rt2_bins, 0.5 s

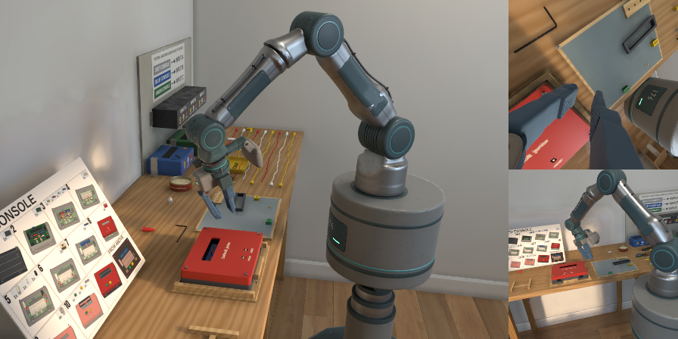R 522 106 87, -29 -25 -92, -90 -25 35, 27. Base. Camera 745 1328 660, -22 -91 -35, -98 22 4

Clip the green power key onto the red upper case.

0 110 121 128 97 136 60 178 128 128 128
